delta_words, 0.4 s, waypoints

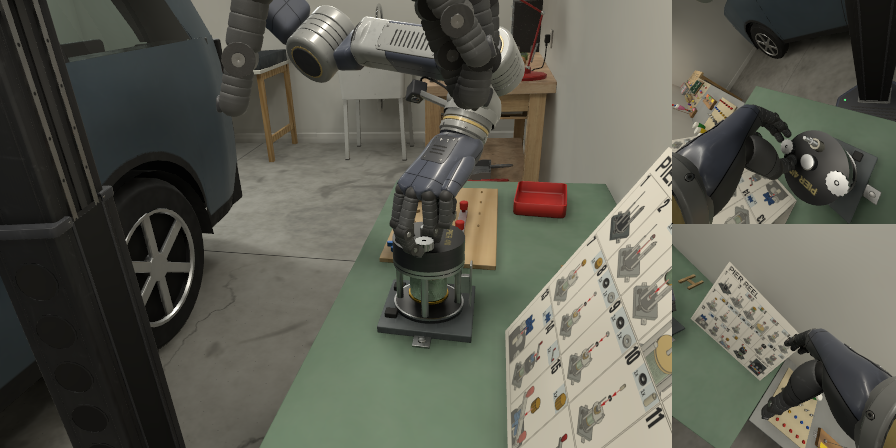R 2 41 257, 0 100 0, 100 0 -8, 96, tips 15 -12 123, 21 106 124, 4 106 125, -13 107 122, -28 104 102. L 92 296 578, 0 100 0, 76 0 65, 28, tips 15 -26 124, 24 -69 125, 7 -69 125, -10 -40 66, -22 -39 59. Base. Camera 1288, -3 42 91, 100 8 0

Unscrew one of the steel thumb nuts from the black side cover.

R left 1 tipaway 0 L left 1 up 1 cw 5 open 1t500500500i501500500m500500500r500500500l500500500
